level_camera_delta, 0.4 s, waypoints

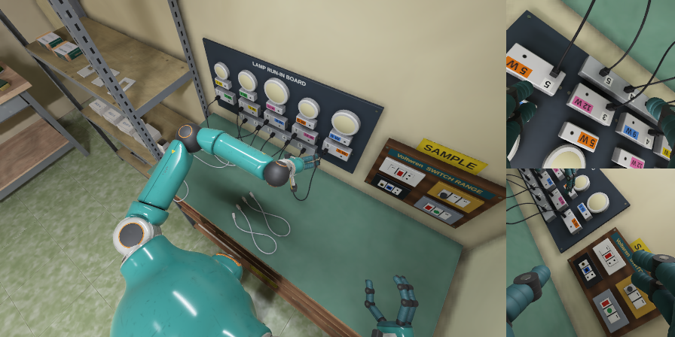R 297 765 119, 2 -7 100, 52 -85 -7, 79, tips 0 -48 146, 12 47 147, -12 48 147. L 112 760 530, 38 67 64, -92 36 17, 109, tips 0 64 146, 12 -62 147, -12 -62 147. Base. Camera 1024, -6 83 55, 100 7 0

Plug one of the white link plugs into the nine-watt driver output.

R500501500500500500501t500500500i500500500m500500500 L410520530499485516473t500489500i500518498m500518498 B500500500
